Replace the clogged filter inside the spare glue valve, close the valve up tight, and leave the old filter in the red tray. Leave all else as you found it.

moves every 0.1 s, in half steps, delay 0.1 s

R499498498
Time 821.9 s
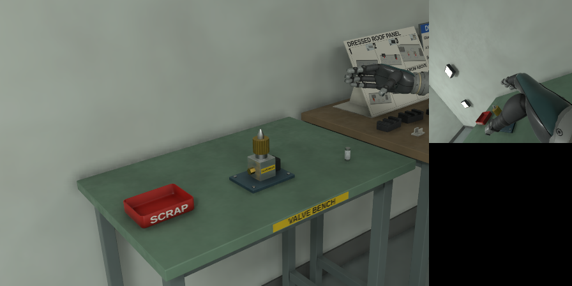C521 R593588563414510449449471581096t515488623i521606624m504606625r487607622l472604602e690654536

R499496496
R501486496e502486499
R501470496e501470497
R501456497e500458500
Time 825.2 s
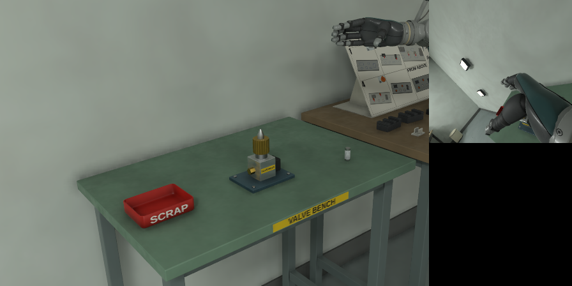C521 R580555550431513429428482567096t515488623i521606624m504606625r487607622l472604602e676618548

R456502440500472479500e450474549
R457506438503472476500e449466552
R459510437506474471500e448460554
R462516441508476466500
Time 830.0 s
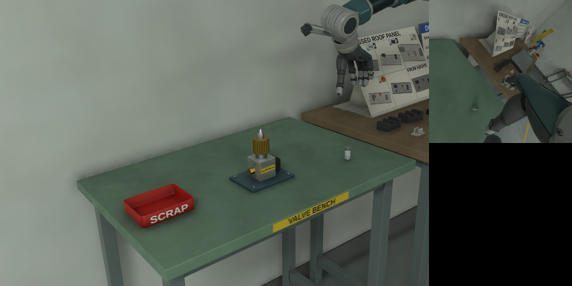C521 R584594574500600499561501580096t515488623i521606624m504606625r487607622l472604602e640525584

B530536500
R496498495 B536543500
B540548500
B542550500
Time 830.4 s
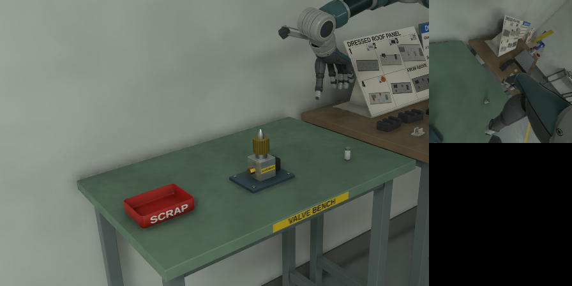C521 R566594568500600500561500580096t515488623i521606624m504606625r487607622l472604602e622525578

B542550500
B541549500
B539546500
B534540499
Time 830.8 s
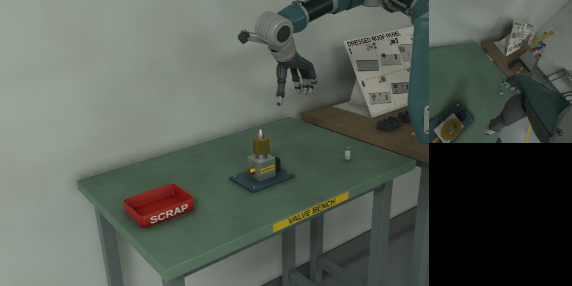C521 R539594560500600500561500580096t515488623i521606624m504606625r487607622l472604602e596525570

B528533500
B521525500
B514516500
hold
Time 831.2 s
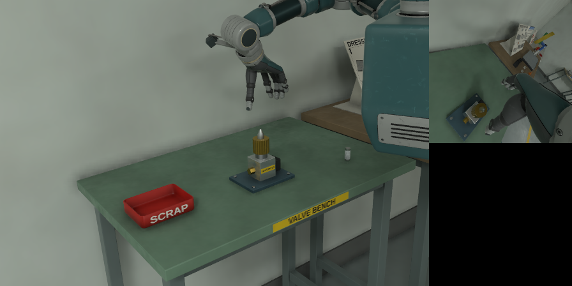C521 R520594554500600500561500580096t515488623i521606624m504606625r487607622l472604602e578525565

hold
hold
hold
hold
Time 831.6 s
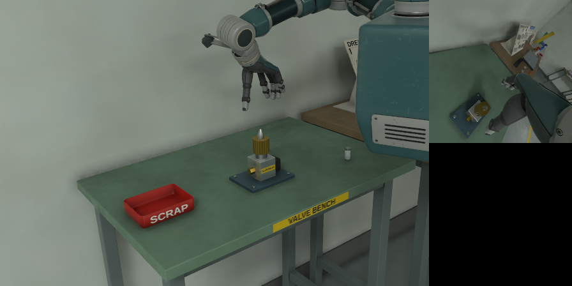C521 R520593554500600500561500579096t515488623i521606624m504606625r487607622l472604602e576525564

hold
R499500496
hold
hold
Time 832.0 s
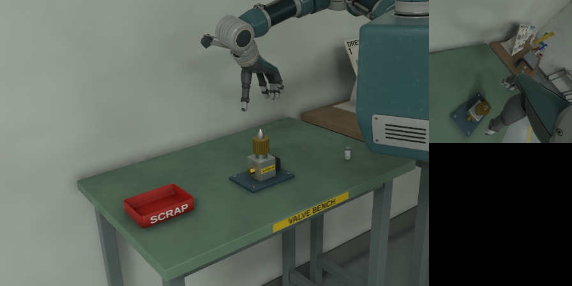C521 R518594554500600500561500579096t515488623i521606624m504606625r487607622l472604602e575525564

hold
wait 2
Ri501500500r500492501l500499501
Ri502500500m501500500r500462496l502480507
Ri502500500m502500500r502438471l505448498
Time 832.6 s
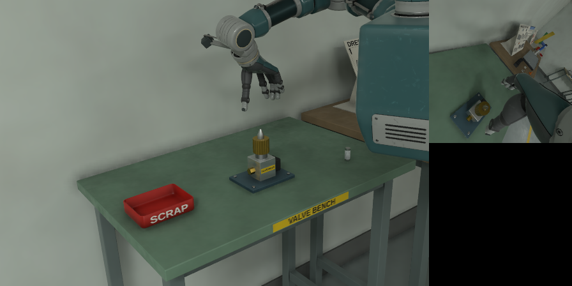C521 R519594554500600500561500579096t515488623i521606624m504606625r488605622l472604602e576525564

Rr502448450l507438471
Rr503475452l505460452
Rr501496474
Rl500501483
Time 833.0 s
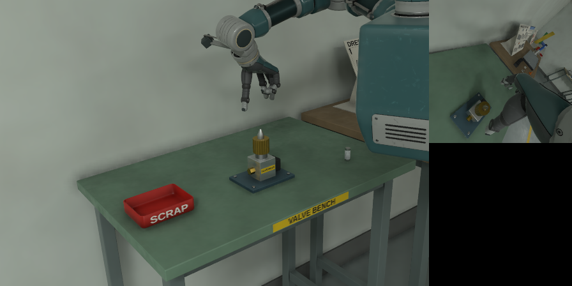C521 R519594554500600500561500579096t515488623i523606624m506606625r490540575l479538577e576525564

Rr500500498l501500498
R503512495t500502501i500497501m500499500r500500499l500501498
R504534492t500507502i500494502m500496501r500500498l500500498e491498497
R504556492t500504501i500496501m500495500r500500499e486500496
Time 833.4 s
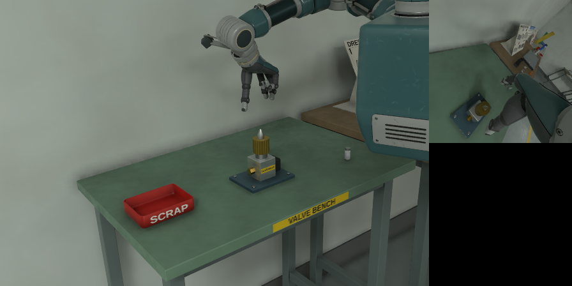C521 R519594553500600500561500579096t515488623i523605624m506606625r490540567l479538561e575525564

R502566493t500505501m500499500
R503572495t500513502i500495501m500496500r500500499l501501499
R501574497t500502500i501497500r500500501l501500500
R501566497t500502499i501497499m500496499r500500501
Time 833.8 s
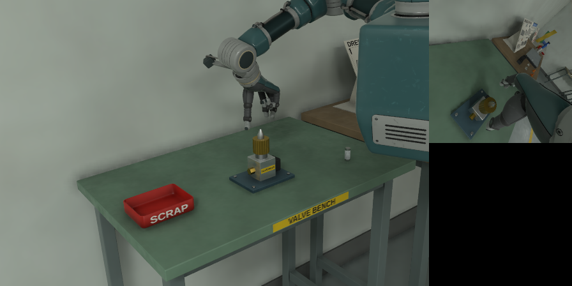C521 R519610553500600500561500579085t515500626i523598626m506601626r490540565l479539559e571531564

R501552497i500499499m500496500l500500501
R501536497t500502500i500497500m500495500e489518499
R501526497t500502500i500496500m501495500e491510499
R499514496t500508500i500491500m501491500
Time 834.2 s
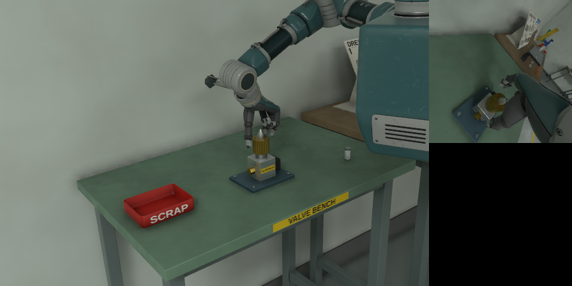C521 R519620553501600500561500579082t515499624i524596625m506596625r490540566l479539560e569534564

Rt500511500i500489500m500488500
Rt500511500i500488500m500488500
Rt500510500i500488500m500488500
Rt500510500i500488500m500488500
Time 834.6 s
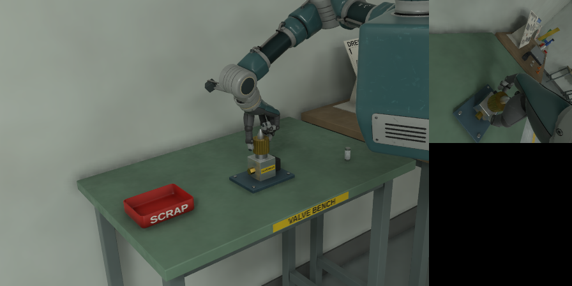C521 R519622553500600500561500580055t515511625i524581626m506582625r490540566l479539560e568535564

R501500497t500509500i500488500m500488500
Rt500509500i500494500m500499500
Rt500504500m500497499
Rt501513497i499493498m499492497r500500498l500500498
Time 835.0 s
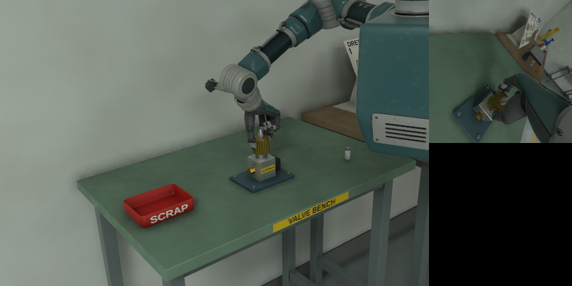C521 R519622553500600500561500579037t515520625i524570626m507574626r490540566l479539560e568535564

Rt502525493i498486496m499484495r500500497
Rt503532489i498482494m499481493r500500497l501500497
R501498496t503531489r500500497
R501498496500494500500t503533488i498480494m500479493r500500497l501501497
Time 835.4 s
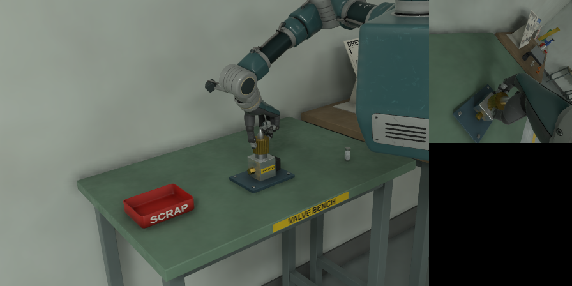C521 R519622553500600500561500580034t515522624i524570625m506573625r490540564l479539558e568535564

R501498496500484500500r500500497
R501498496501472502500r500500497l500500498
R499498496501466502500t501533488r500500497l500500498
R497498497500460500500t498532489i497481495m499481494l500500498
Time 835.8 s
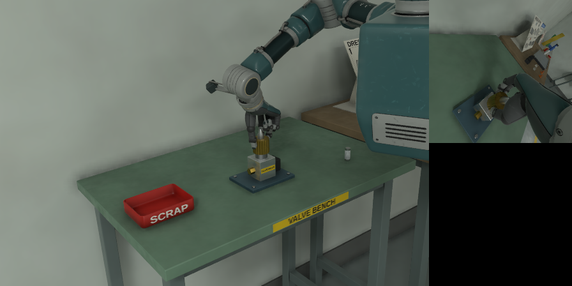C521 R520622553500600500552500586033t519522624i525569625m506572625r490540560l479540555e569535564

R497498497500458500500e528504510
R497498497500456500500t494531490i497482495m500484495r500501498l500501498
R497500497501454502500t493529491e540512513
R497500497501456502500t491527491i498483495m501486495e544520513
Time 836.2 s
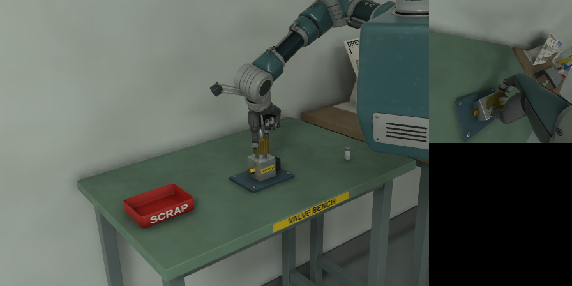C521 R519622553501600500522500598033t522522624i524569626m505571626r490540557l479540552e576535566

R499500496500464500500t492526492i499484496m501486495r499502499l500501499
R499500498500474500500t494526492i499486496m501486495
hold
R503500497t501526493i498489497m500486495r500501500
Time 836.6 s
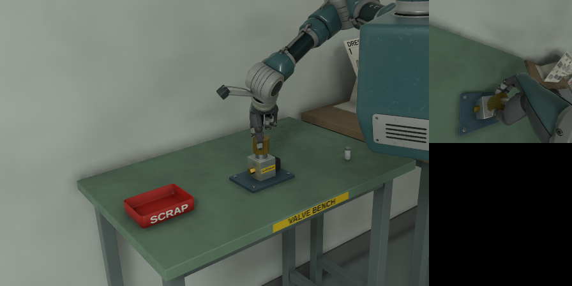C521 R519622552500600500499500600034t513520624i525567625m506572626r490542556l478542551e581537568

hold
Ri498490497
R503500497500476500500t502526493
R505502494500432500500t502527492e578518513
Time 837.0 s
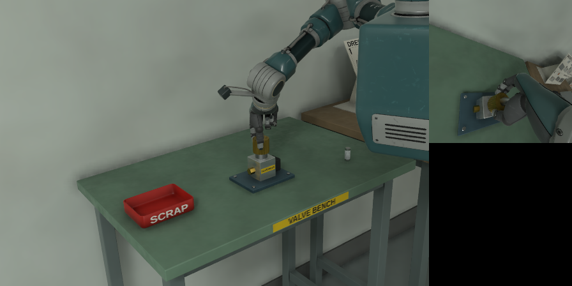C521 R519622552500600500493500600034t513520624i525567625m507572626r490543556l478542551e583537568

R506502492498400501500t503529492i497488497m499485495e622536514
R506502494498390501500t503529491i497488496e631530505
R505502496500392500500t502531491i497486496m499484495
R506502498500398500500
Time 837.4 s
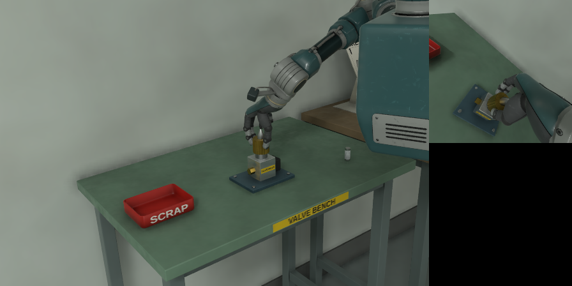C521 R519622551500600500427500568034t516521624i524568625m506572625r490543556l478542551e606542569

R504502499500408500500t500532489i498484495m500483494
R504502501498422501500e547490489
R503502501498434501500t500531490
R501502502498440501500
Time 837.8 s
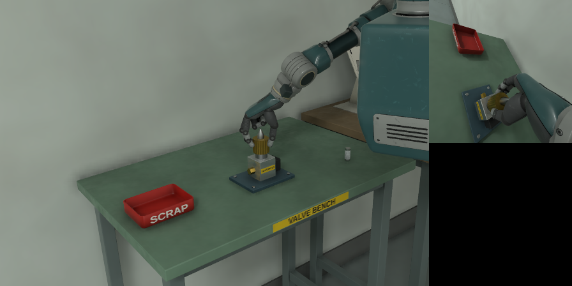C521 R520622551501600500402501521034t516521624i524568625m506571625r490543556l478542551e616541568

R501502502500442500500
R501502502500444500500i497486496m500485495e498496501
R501502502500446500500e496516501
R499502503501446502500
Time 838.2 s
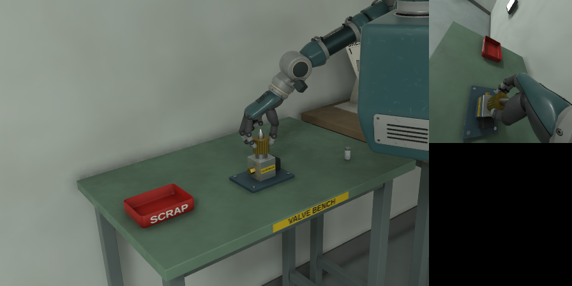C521 R520622551501600500402501480034t516520624i524568625m506571625r490543556l478542551e617538567

R499500503501444502500e489530504
R497500503500432500500
R496500501498420501500t498531491
R494500502498408501500
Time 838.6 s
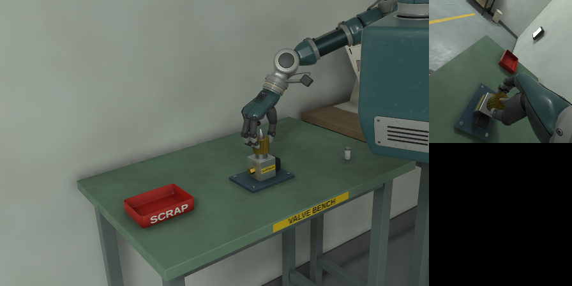C521 R521622551501600501421501439034t517520624i524568625m506571625r490543556l478542551e614543568

R494498502499398503500
R492498500499390503500
R492498500501388502500e396504501
R489498499500386500500t497530491m500486496e391496494
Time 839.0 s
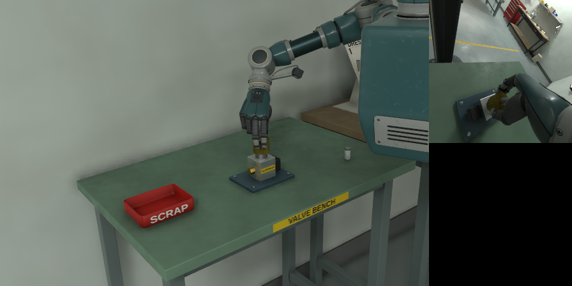C521 R522622552500600500493500400034t517521624i524568625m506571625r490543556l478542551e594546570

R489498497500386500500e398496488
R489498497500388500500e409500485
R490498495500388500500e419498482
R489498493500388500500e429494480
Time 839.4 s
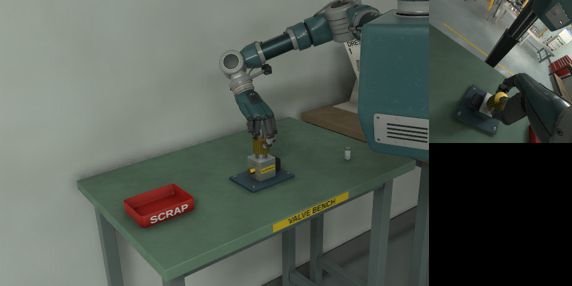C521 R521622553500600500568500426034t517521624i524569626m507572626r490543556l478542551e576546567

R491498492498388501500t496528491e444486482
R491498490498412501500
R493498490500454500500
hold
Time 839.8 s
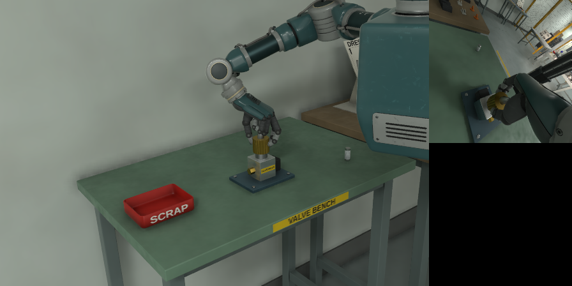C521 R521622553501600500597499476034t517522624i524570626m507572626r490543556l478542551e568544565

Rt495528491i498483495m499483494
hold
Rt497514497i499492498m500491498
Rt501500500i499500500m500499500
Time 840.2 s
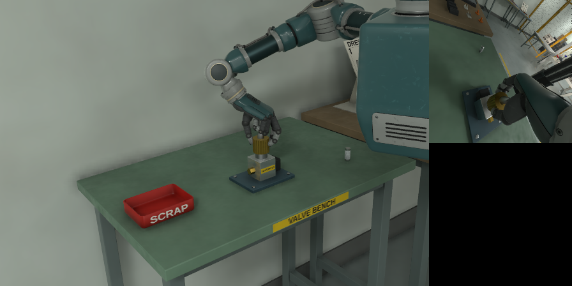C521 R521622553501600500598499478034t516522624i525569626m507573626r490543556l478542551e568543564

Rt501499500i499501500m500501500
Rt500498500i499501500m500501500
Rt499498500i499501500m500501500
Rt499497500i499501500m500502500
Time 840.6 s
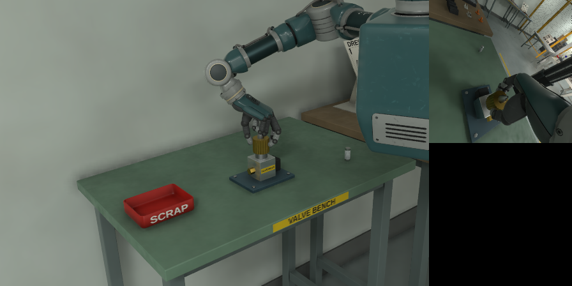C521 R520622552501600500598499478040t518520624i525574626m507575626r490543556l478542551e567543564

Rt499496500i499505499m499504499r500499502l500499503
Rt498497500i498504499r500498506
Rm499501499r500499505l501498506
Rt499500500i499500500m500499500l500499504
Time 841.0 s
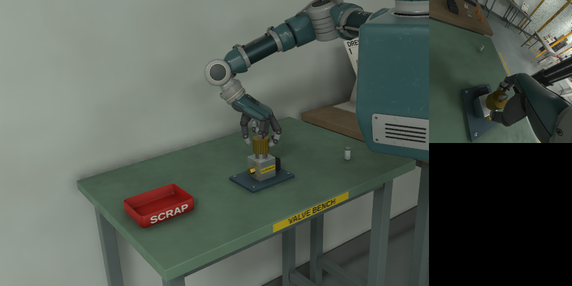C521 R520622552500600500598500478048t516516624i523578625m506579626r490541560l478541554e567543564

R504500499500524500500t499496500i501503500m500503500r500500502l500500503
R508500504500570500500i501503500m500503500r500500502l500500502
R511500507500604500500r500500502e550514518
R509500503501614502500t500499500r500500502e565510519
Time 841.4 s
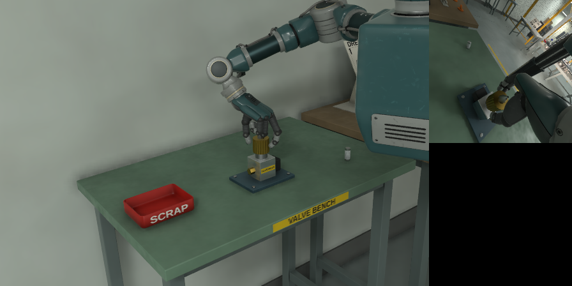C521 R521622553500600500579500439054t515512624i524581625m506581625r490541563l478540558e573545566

R507500496501616502500l501500501
R504498492500616500500r500500502e587506517
R502496493500616500500r500499501
R502498493500616500500r500499501e601498508
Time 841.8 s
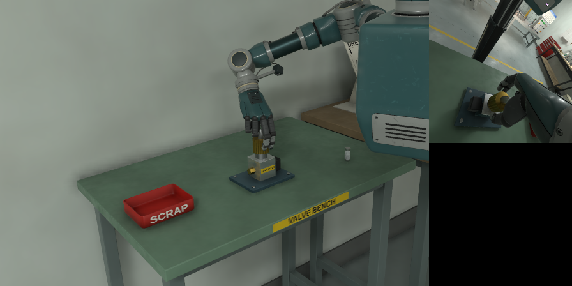C521 R522622553500600501507501400054t515512624i524581625m506581625r490541566l479540559e591546570

R503498491500616500500
R501498491501616502500
R500498492501606502500
R500498492501590502500
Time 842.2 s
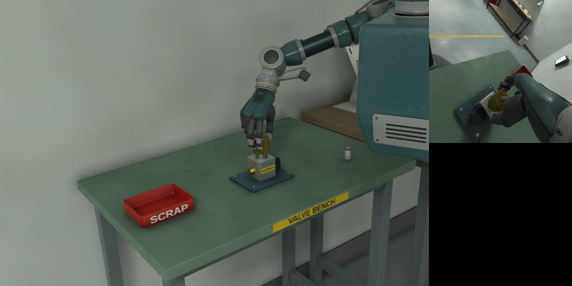C521 R522622552501600500432501427054t515512624i524581625m506581625r490540566l479540559e612546569

R498500494501578502500
R498500494500572500500
R498498494500566500500
R498498494502562499500
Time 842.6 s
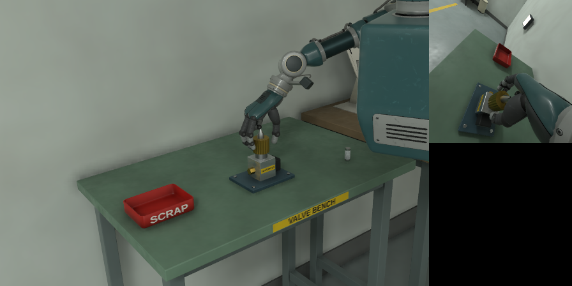C521 R522622552501600500406501467054t515512624i524581625m506581625r490540566l479540559e619545567

R498500494502560499500
R498500494501564502500
R499500496501570502500
R497498499503574501500
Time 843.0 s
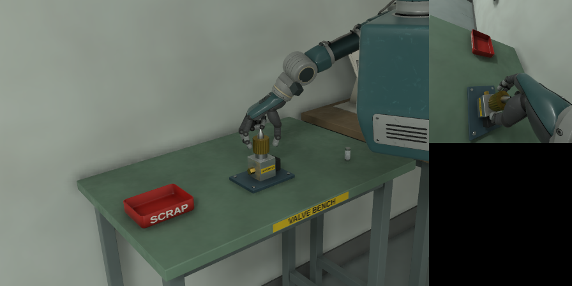C521 R521622551500600500401500512054t515512624i524581625m506581625r490540566l479540559e621546567

R494498500502582499500
R493498498502596499500e446552509
R496498499502608499500e427574506
R499500498500618500500
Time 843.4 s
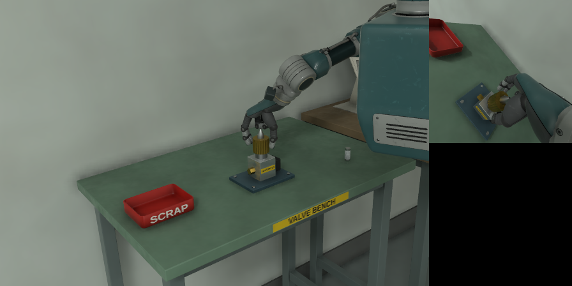C521 R520622551500600500426500567054t515512624i524581625m506581625r490540566l479540559e614551568

R496498499502618499500t500502500i500499500m500499500e385538502
R496498501501616497500t500507500i500497500m500497500r500500499
R498498501501616497500t500504500i500496500m500496500r500500501e394514489
R502500499501616496500t500508499i499496500m500496499r500500499e400480489
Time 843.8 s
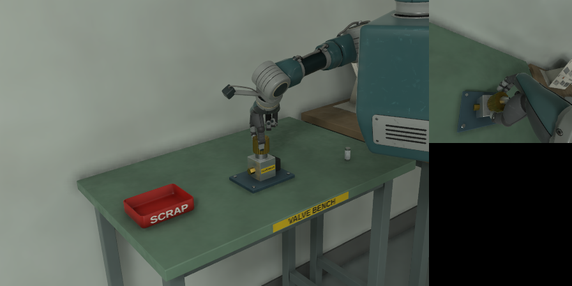C521 R519622552499600499503501600048t515516624i524580625m506580625r490540566l479540559e593561568

R502498499501598496500t499500500i500499500m500499500r500500501e417460490
R502496499501556497500t500504500i500495500m500495500
Ri500490500m500489500
Rt500504500i500490500l500499501
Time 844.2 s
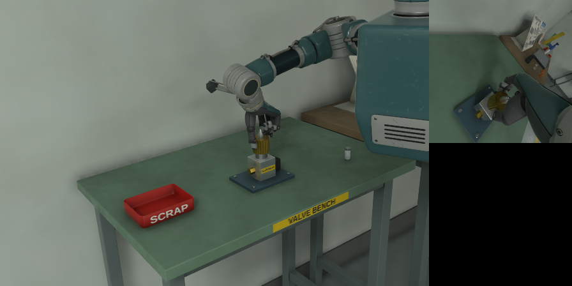C521 R519622553499600500556500583040t515520624i524575625m506575625r490540566l479540559e577557567

Rt500502500i500499500m500498500
Rt501518496i499496498m500494497r500500498l500500499
Rt502531491i498489497m499488495r500500497l501500497
Rt503534489i498485496m499484494r500500497
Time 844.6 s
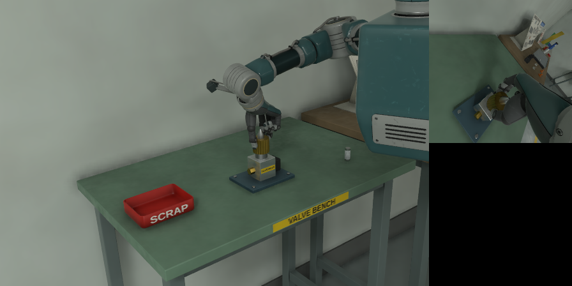C521 R520622553500600500556500583037t516521624i524572625m507574626r490540566l479539559e577557566

R501498496500482500500t501524494i499489498m499487496r500500497l501501497e503476503
R501498496500438500500t501522494r500500497l501500497e524458509
R503498495500402500500r500500497l500500498
R504500492500386500500t501524493i498489497r500500497l500500498
